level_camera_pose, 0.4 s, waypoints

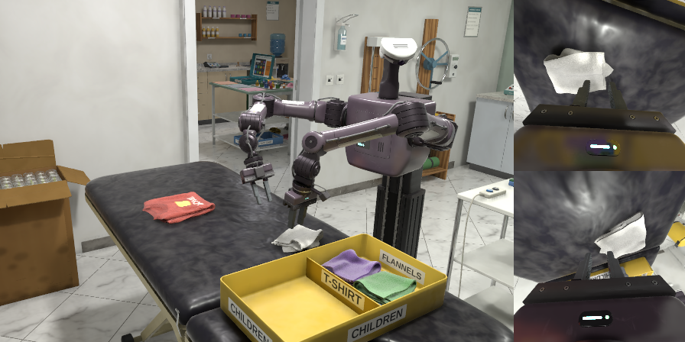R 35 602 1527, 28 88 -38, 93 -15 33, 29. L 138 633 1404, -11 98 15, -75 1 -66, 34. Base. Camera 1576, 0 31 95, 100 -2 0
R509650632528588462593485533029 L535658601489598515425501434034 B500500500

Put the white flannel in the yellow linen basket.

R518663618526594476571498571029 L540662597492599508434500425034
